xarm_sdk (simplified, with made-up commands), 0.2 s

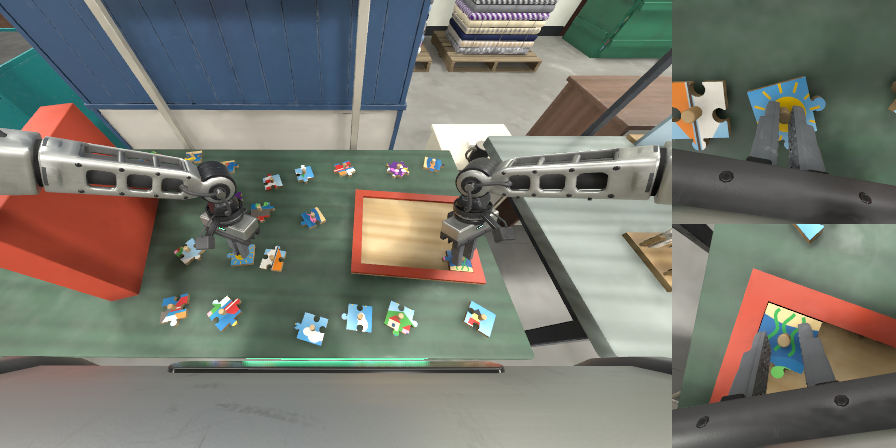R 339 -305 35, -36 -19 -92, -45 89 0, 27. L 359 238 25, -19 8 -98, 36 93 0, 10. Base. Head 0 57. Camera 110 0 532, 55 0 -84, 0 -100 0
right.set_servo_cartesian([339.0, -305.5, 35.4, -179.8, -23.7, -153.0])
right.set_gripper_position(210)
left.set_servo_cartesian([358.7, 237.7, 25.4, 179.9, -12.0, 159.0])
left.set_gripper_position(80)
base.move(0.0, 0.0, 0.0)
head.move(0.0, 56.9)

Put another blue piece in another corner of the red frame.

right.set_servo_cartesian([337.6, -302.0, 54.2, -179.8, -23.7, -153.5])
right.set_gripper_position(342)
left.set_servo_cartesian([359.8, 236.3, 44.1, 179.9, -12.0, 160.5])
left.set_gripper_position(0)
base.move(0.0, -0.1, 0.0)
